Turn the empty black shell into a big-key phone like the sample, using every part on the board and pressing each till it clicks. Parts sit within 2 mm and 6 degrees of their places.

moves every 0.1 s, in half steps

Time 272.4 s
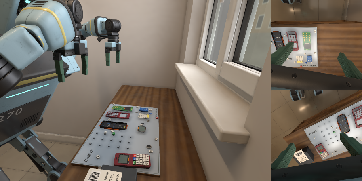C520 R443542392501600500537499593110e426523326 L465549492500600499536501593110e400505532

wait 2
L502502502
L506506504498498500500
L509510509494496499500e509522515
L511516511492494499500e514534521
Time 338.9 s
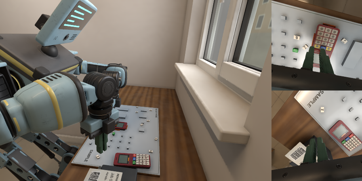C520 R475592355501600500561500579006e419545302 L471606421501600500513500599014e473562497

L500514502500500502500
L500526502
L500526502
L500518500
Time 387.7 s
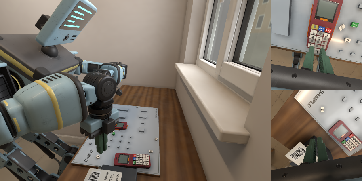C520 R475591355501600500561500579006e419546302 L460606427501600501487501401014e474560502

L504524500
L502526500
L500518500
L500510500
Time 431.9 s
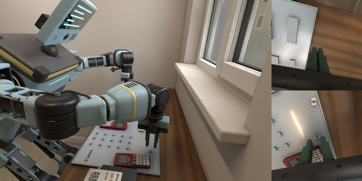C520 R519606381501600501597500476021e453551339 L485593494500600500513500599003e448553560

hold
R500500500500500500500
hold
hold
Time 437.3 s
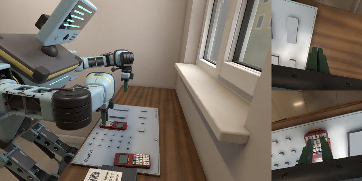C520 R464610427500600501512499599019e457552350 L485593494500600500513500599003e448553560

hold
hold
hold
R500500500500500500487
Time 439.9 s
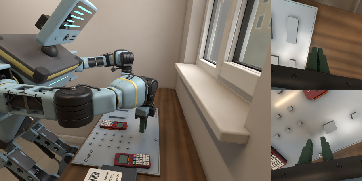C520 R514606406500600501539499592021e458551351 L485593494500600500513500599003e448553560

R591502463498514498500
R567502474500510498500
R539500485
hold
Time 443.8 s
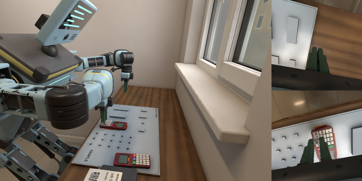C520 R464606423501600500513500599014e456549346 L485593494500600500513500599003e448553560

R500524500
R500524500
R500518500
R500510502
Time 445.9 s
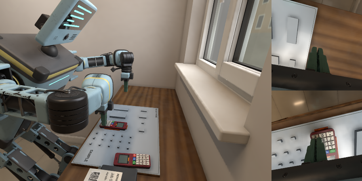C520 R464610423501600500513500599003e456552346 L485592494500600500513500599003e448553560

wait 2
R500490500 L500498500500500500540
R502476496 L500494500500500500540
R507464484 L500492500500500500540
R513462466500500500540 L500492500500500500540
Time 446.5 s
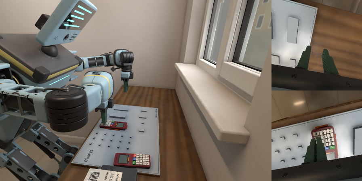C520 R464606421501600500513500599003e456550344 L485592494500600500513500599035e448553560

R522458443500500500540 L500492500500500500540
R531452425500500500540 L500494500500500500540
R535450417500500500540 L500494498500500500540
R535450415500500500540e460476438 L500492500500500500539
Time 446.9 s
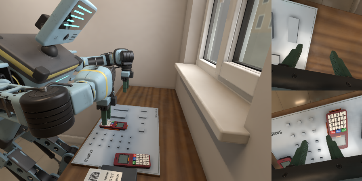C520 R470596407501600501513499599053e449546332 L485590494500600500513500599075e448552560

R533450417498500500540e460472444 L500492500
R533452421498500500533 L500494500
R526462435 L502494500
R518474455 L502494500
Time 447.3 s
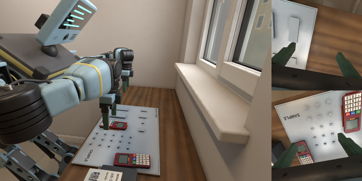C520 R477586390501600500513500599100e442541322 L485589494500600500513500599100e448552560

R509486478 L500496500
hold
R502500500
hold
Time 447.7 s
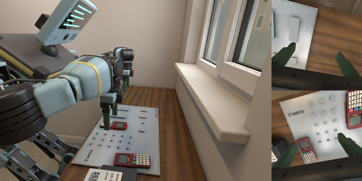C520 R478584387501600500513500599100e440541321 L485588494500600500513500599100e448552560

R500500500
hold
hold
hold
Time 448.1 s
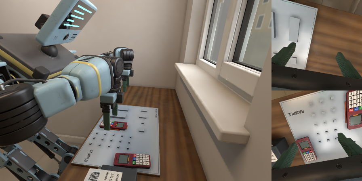C520 R478584387501600500513500599100e440541321 L485588494500600500513500599100e448552560

hold
hold
hold
hold
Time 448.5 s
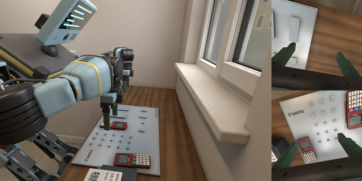C520 R478584387501600500513500599100e440541321 L485588494500600500513500599100e448552560

done
